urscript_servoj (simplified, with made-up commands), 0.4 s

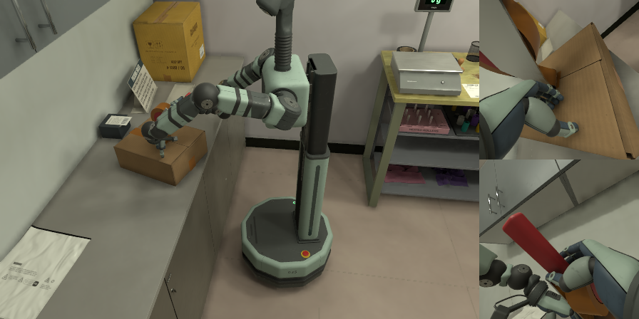R joints 50 26 93 121 -59 29 -99, 485 62 1106, 48 88 -1, 73 -40 56, 16, tips 12 24 104, 18 52 105, 0 53 105, -11 55 102. L joints 118 8 6 72 -38 -39 -63, 568 102 937, 0 0 -100, -10 100 0, 47, tips 12 -8 105, 17 -66 105, 3 -69 105, -10 -66 102. Torso joints 730. Base. Camera 247 1331 1895, 0 -77 -64, -100 4 -4
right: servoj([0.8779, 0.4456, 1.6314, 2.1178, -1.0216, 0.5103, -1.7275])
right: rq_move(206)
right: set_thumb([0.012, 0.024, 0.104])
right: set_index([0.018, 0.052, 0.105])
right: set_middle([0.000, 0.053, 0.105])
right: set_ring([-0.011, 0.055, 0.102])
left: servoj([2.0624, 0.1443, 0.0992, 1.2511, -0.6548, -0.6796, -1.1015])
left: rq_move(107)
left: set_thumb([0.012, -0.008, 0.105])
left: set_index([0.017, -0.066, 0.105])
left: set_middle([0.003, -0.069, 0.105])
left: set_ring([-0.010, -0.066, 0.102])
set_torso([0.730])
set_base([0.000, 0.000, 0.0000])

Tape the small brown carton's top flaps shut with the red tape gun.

right: servoj([0.8223, 0.3658, 1.6015, 2.1830, -1.1169, 0.5311, -1.8740])
right: rq_move(253)
right: set_thumb([0.026, 0.071, 0.071])
right: set_index([0.017, 0.029, 0.093])
right: set_middle([0.004, 0.032, 0.094])
right: set_ring([-0.010, 0.045, 0.099])
left: servoj([2.0456, 0.1441, 0.1001, 1.2418, -0.6518, -0.6827, -1.1023])
left: rq_move(170)
left: set_thumb([0.013, -0.019, 0.104])
left: set_middle([0.003, -0.064, 0.106])
left: set_ring([-0.011, -0.066, 0.102])
set_torso([0.729])
set_base([0.000, 0.000, 0.0003])
